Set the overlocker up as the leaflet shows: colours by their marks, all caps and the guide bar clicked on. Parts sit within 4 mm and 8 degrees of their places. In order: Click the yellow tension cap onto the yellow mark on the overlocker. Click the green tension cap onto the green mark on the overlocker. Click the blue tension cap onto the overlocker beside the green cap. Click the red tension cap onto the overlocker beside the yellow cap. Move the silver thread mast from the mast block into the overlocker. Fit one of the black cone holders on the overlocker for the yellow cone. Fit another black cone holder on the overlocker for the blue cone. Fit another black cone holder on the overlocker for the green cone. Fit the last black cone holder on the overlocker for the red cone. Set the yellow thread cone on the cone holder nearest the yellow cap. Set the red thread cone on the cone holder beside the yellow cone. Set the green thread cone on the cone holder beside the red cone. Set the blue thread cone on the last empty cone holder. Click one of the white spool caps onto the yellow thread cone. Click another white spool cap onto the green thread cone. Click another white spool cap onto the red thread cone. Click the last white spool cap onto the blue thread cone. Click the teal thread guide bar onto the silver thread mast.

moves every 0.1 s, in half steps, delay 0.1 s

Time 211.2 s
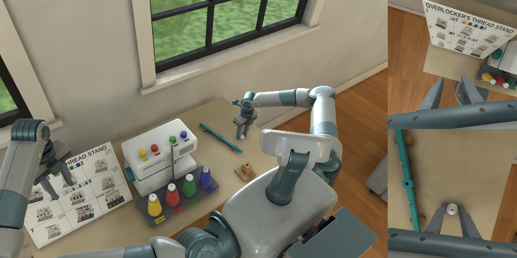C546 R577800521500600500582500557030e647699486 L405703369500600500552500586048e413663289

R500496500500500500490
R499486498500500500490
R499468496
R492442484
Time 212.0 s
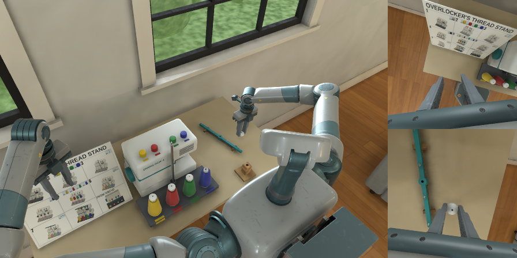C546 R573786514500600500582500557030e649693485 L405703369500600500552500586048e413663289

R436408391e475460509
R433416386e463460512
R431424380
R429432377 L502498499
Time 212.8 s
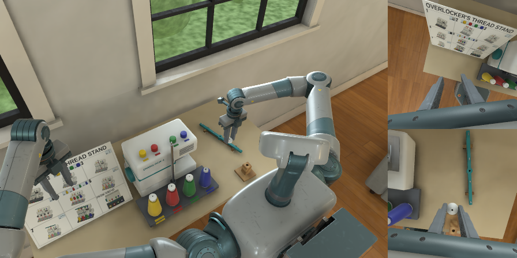C546 R551764480500600501582500557030e637683489 L405703369500600500552500586048e413664289

R421454372
R419458372
R419466372e361470500
R419476376
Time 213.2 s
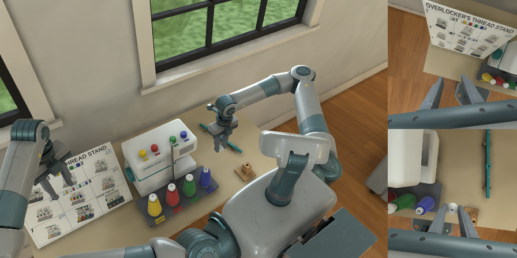C546 R536756457500600500582499557030e613677491 L405703369500600500552500586048e413664289

R423488383
R438496405
R455502431
R474502460
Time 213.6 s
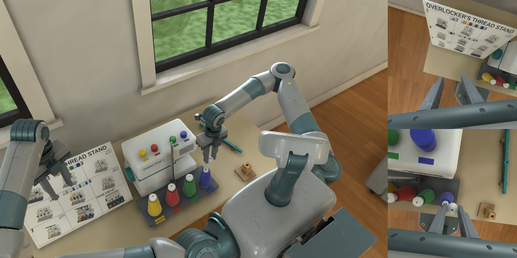C546 R526755442501600500582499557030e597675490 L404703369500600500552500586048e413664289

hold
hold
hold
hold
R503510501
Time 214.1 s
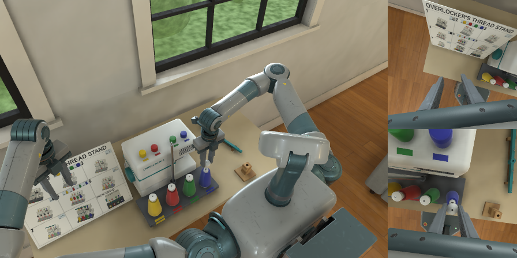C546 R524755439500600500582500557030e591675489 L405703369500600500552500586048e413664289

R503522501
R503532501
R503536501
R503536501
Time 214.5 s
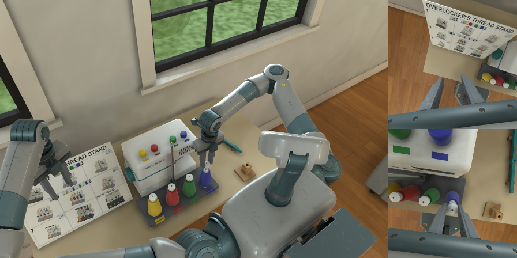C546 R524759439500600500582500557030e591678489 L405703369500600500552500586048e413664289

R502534499e493516500
R503532498e493518500
R503530498
R502530499
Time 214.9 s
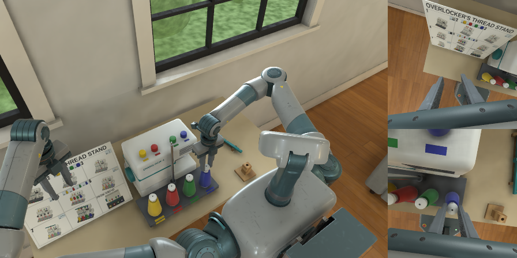C546 R524763439500600500582500557030e590680490 L405703369500600500552500586048e413664289

R503528501
R502528499
hold
hold
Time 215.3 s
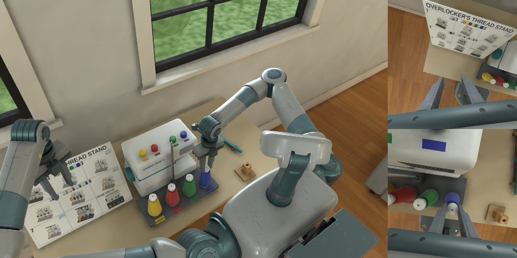C546 R524765439500600500582500557031e590681490 L405703368500600500552500586048e413663289

hold
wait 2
R502514499
R502508499
R502502499
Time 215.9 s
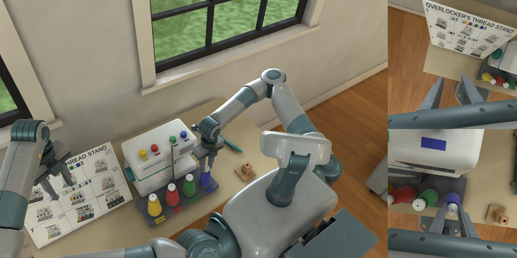C546 R524766439500600500582500557030e590682490 L405703369500600500552500586048e413663289

R502496499
R502494499
hold
hold
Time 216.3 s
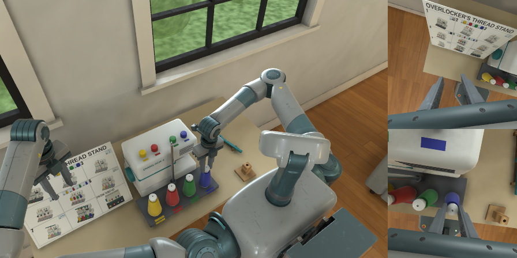C546 R524766439500600500582500557030e590682490 L405703369500600500552500586048e413663289

hold
hold
R502494499500500500518
hold
hold
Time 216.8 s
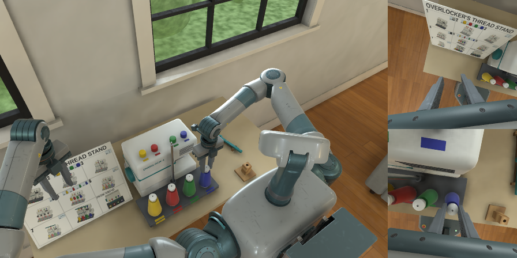C546 R524766439500600500582500557045e590682490 L405703369500600500552500586048e413663289

hold
R503492501
R503478501
R505454508
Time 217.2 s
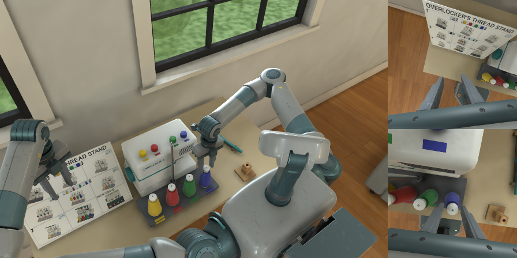C546 R524764439500600500582500557048e590681490 L405703369500600500552500586048e413663289

R511430521500498500500
R521424546500496500500
R531434577500492500500e578464506
R542460604500490500500e599482509
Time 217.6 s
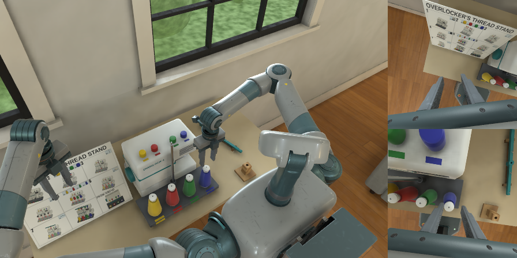C546 R526754445500600500581500558048e597675490 L405703369500600500552500586048e413663289

R548492624500488500500e604504509
R551518634500488500500e600522507
R551540636500488500500
R546554637500486500500
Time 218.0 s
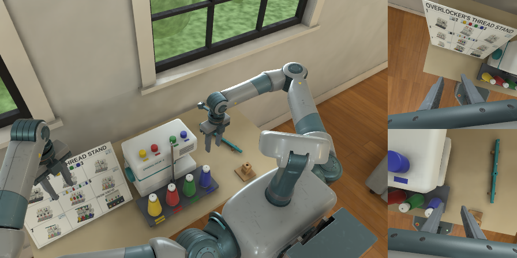C546 R533755465500600499577500564048e613677491 L405703369500600500552500586048e413664289

R542562635503486501500
R537570634503486501500
R532578630503486501500
R531584628503488501500
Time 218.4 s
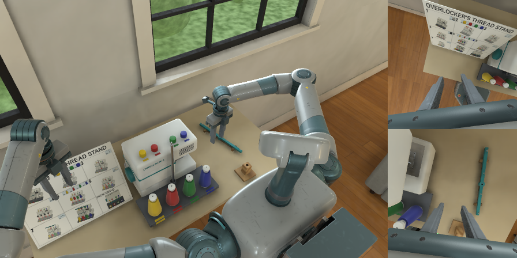C546 R538763484500600499573501569048e621682491 L405703369500600500552500586048e413664289

R531586625503488501500e514546500
R532586622503490501500e503542501
R532584615
R528574598
